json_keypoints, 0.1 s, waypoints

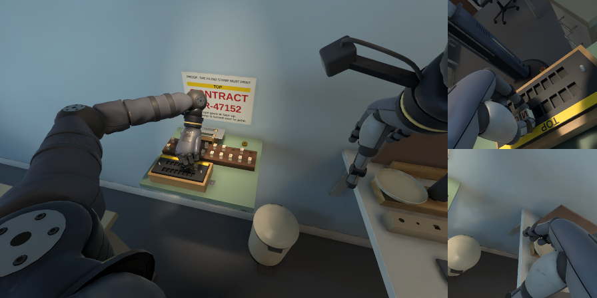R 424 -38 1128, 0 0 -100, 100 0 0, 96, tips 15 -12 123, 21 106 124, 4 106 125, -13 107 122, -28 104 102. L 426 383 866, -1 0 -100, 95 30 -1, 3, tips 16 -33 125, 16 -59 126, 7 -44 67, -10 -41 60, -21 -41 54. Camera 121 43 1352, 62 38 -69, 52 -85 0
{"right": {"points": [423.9, -37.8, 1248.2, 365.8, -37.9, 1128.2, 481.8, -37.9, 1128.2], "thumb": [14.9, -12.0, 123.1], "index": [21.1, 105.6, 124.2], "middle": [3.9, 106.3, 125.3], "ring": [-12.5, 106.7, 121.6], "little": [-28.2, 104.3, 102.2]}, "left": {"points": [427.0, 383.8, 985.7, 437.5, 387.0, 865.6, 415.1, 379.9, 865.7], "thumb": [15.5, -33.2, 124.7], "index": [15.9, -58.8, 126.0], "middle": [6.7, -44.5, 66.5], "ring": [-9.9, -41.5, 59.6], "little": [-21.5, -41.0, 54.0]}}

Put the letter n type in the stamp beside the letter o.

{"right": {"points": [423.3, -37.5, 1247.8, 365.3, -37.5, 1127.8, 481.3, -37.5, 1127.8]}, "left": {"points": [427.2, 383.6, 989.0, 440.8, 387.6, 868.9, 412.5, 378.8, 869.1], "thumb": [15.4, -28.4, 124.7], "index": [14.8, -63.5, 125.9], "middle": [6.7, -44.4, 66.3], "ring": [-10.0, -40.6, 60.3], "little": [-20.8, -40.5, 54.4]}}
